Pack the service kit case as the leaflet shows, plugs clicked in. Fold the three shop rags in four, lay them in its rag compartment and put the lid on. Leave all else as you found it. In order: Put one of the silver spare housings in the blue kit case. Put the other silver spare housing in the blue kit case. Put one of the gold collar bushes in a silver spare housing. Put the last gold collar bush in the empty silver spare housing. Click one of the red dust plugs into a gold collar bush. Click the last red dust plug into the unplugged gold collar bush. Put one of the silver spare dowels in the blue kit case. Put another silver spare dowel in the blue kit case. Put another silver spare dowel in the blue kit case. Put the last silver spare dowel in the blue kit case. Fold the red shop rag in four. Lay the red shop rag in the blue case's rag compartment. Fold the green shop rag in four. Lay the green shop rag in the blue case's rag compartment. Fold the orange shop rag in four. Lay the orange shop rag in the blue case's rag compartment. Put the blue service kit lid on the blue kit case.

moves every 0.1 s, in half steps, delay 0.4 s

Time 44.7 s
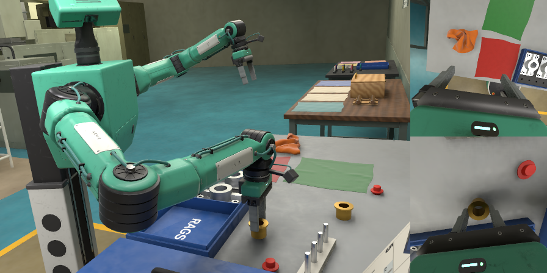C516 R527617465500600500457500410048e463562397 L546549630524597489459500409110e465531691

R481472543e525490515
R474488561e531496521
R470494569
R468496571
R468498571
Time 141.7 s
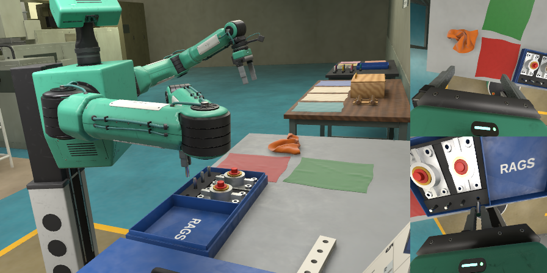C516 R479597523500600500455500410011e498545432 L546549631524597489459500409110e466531691

R498526498e496516498
R498520498e498510496
R498514498e498510498
R498508498
hold
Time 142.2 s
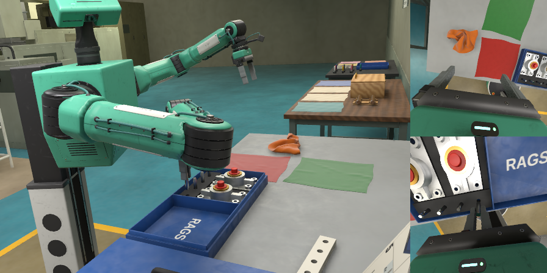C516 R478608523500600500455500410011e498552433 L546549631524596489459500409110e466531691

hold
hold
hold
hold
R498498496
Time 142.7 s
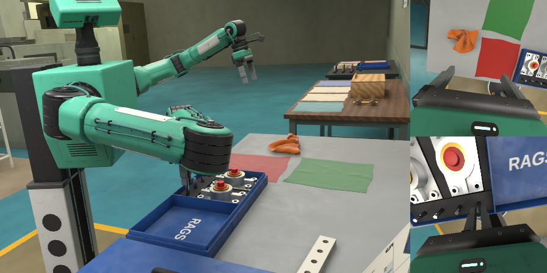C516 R478612523500600500456500410011e497555433 L546549631524596489459500409110e466531691

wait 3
R498500498
R498502498
R498502498
R498502500
R498504500
R496506498
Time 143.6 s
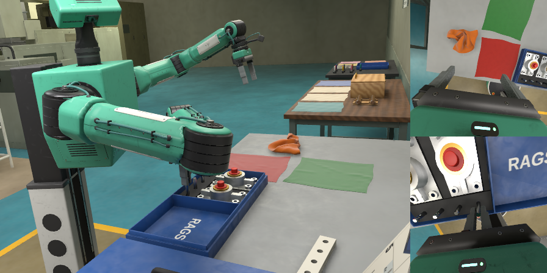C516 R478612523500600500456500410011e497555432 L546549631524596489459500409110e466531691

R498510498
R498512498
R498514498
R500516498
hold
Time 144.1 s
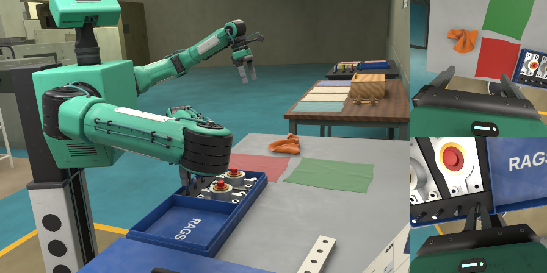C516 R478613523500600500456500410011e497555433 L546549631524596489459500409110e466531691

hold
R500506496
R500502496
R500496496
R500492496
hold
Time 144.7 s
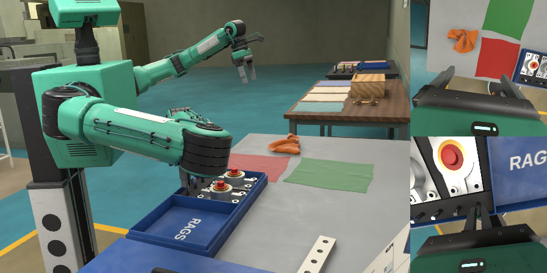C516 R478614523500600500456500410011e497556433 L546549631524596489459500409110e466531691

hold
hold
hold
R496498500
R494500500
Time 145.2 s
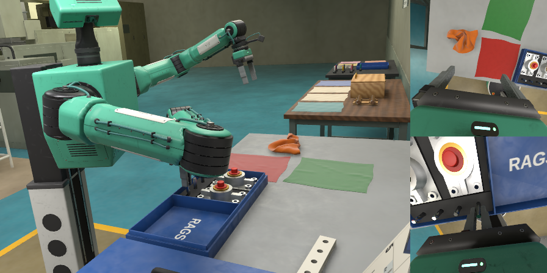C516 R478613523500600500456500410011e497555432 L546549630524597489459500409110e466531691

R494500500
R494500500
hold
hold
hold
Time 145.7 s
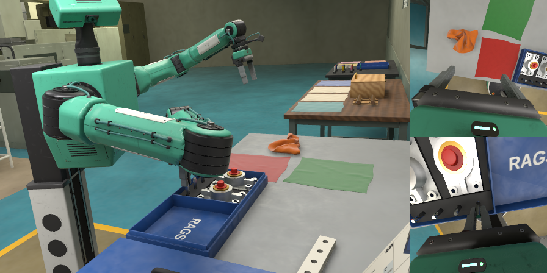C516 R477613523500600500455500410011e497556433 L546549631524596489459500409110e466531691

hold
R496498498502500502500
hold
R498498498502500502500
hold
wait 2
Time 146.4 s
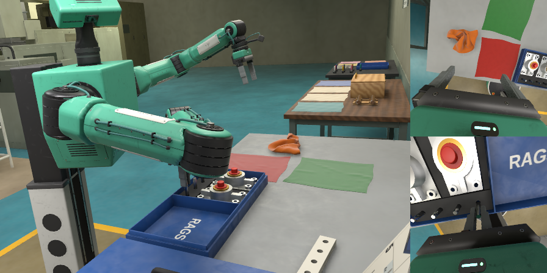C516 R477613524499600501456500410011e497556433 L546549631524596489459500409110e466531691

R498500500
hold
R498500500
R498502498
R498504498
R498504498
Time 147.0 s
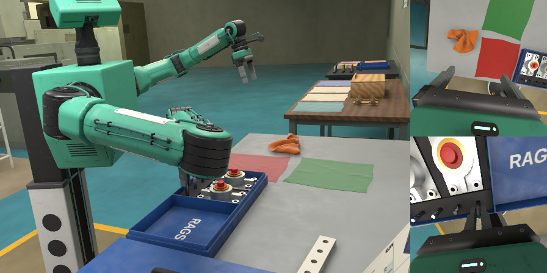C516 R477613524499600501456500410011e497556432 L546549631524596489459500409110e466531691

R498504498
R496504500
R496502500
hold
hold
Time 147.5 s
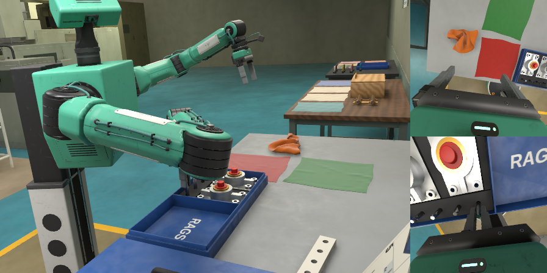C516 R477614524499600501456500410011e497557432 L546549631524597489459500409110e466531691

R496504498
R496508498
R496508500
R496508500
R496508500
R496508500
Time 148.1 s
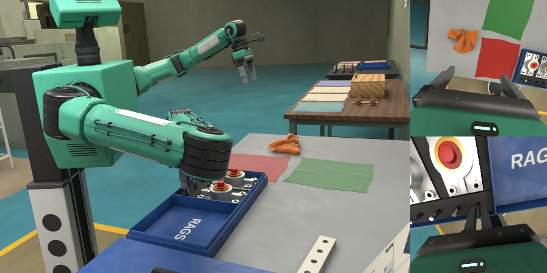C516 R477616524499600501456500410011e497557432 L546549631524596489459500409110e466531691

R496508500
R496508500
hold
hold
hold
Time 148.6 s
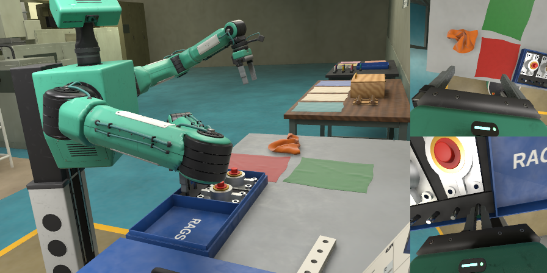C516 R477618524499600501455500410011e496559432 L546549631524597489459500409110e466531691

R496498500500500502515
R496496500500500502519
hold
R498492498
R500476496500500498500
R500460498
